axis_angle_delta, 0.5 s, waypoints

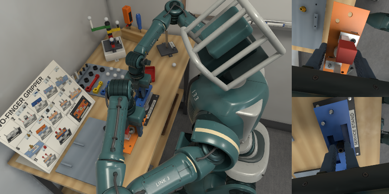R 402 -78 110, 0 0 -100, -100 -1 0, 19. L 309 202 248, 0 0 -100, -100 0 0, 57. Base. Camera 37 580 931, 30 -59 -75, -93 -35 -10

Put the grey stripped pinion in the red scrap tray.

right position: 0.0 0.0 0.3; rotation: 0.88 -0.47 -0.06 0.3; gripper: 0.7
left position: 0.0 0.0 0.1; rotation: -0.44 -0.16 -0.89 0.6; gripper: 4.8
base: 0.0 0.0 0.0
